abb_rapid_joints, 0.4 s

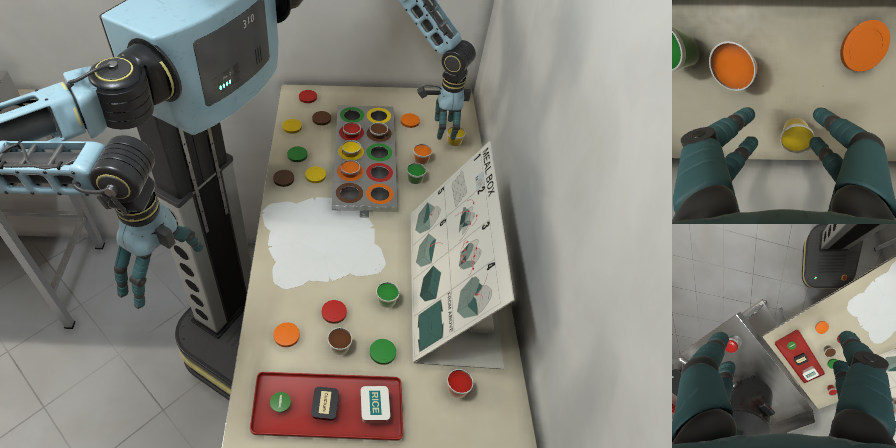R joints 85 114 -72 139 101 -97 -64, 269 -392 373, 0 0 -100, 0 100 0, 112, tips 19 -66 131, 19 66 131, -19 66 131, -19 -66 131. L joints 55 79 -95 81 91 -50 -57, 369 520 74, 0 -1 -100, -52 85 -1, 60, tips 19 38 131, 19 -38 131, -19 -38 131, -19 38 131. Torso joints 896. Base. Camera 809 -693 1134, -36 54 -76, 83 56 0
T_ROB_R: MoveAbsJ [85.0,114.0,-72.3,138.6,101.2,-97.1,-64.3], vmax, fine, tool0;
T_ROB_R: g_MoveTo 111.7;
T_ROB_R: Set_thumb [18.6,-65.9,131.1];
T_ROB_R: Set_index [18.6,65.7,131.2];
T_ROB_R: Set_middle [-18.6,65.7,131.2];
T_ROB_R: Set_ring [-18.6,-65.7,131.2];
T_ROB_L: MoveAbsJ [55.4,79.5,-95.0,80.7,90.6,-50.4,-57.2], vmax, fine, tool0;
T_ROB_L: g_MoveTo 59.8;
T_ROB_L: Set_thumb [19.0,37.9,130.8];
T_ROB_L: Set_index [18.6,-38.0,130.9];
T_ROB_L: Set_middle [-18.6,-38.1,131.2];
T_ROB_L: Set_ring [-18.6,37.9,131.0];
Set_torso [895.9];
Set_base [0.0,0.0,0.0];

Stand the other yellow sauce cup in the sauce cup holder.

T_ROB_R: MoveAbsJ [85.1,114.1,-72.2,138.7,101.3,-97.3,-64.4], vmax, fine, tool0;
T_ROB_L: MoveAbsJ [57.9,73.8,-97.4,67.1,97.5,-51.0,-67.2], vmax, fine, tool0;
T_ROB_L: g_MoveTo 60.3;
T_ROB_L: Set_thumb [19.0,38.1,130.8];
T_ROB_L: Set_index [18.6,-38.5,130.8];
T_ROB_L: Set_middle [-18.6,-38.9,131.1];
T_ROB_L: Set_ring [-18.6,38.3,131.1];
Set_base [-0.1,0.0,0.0];
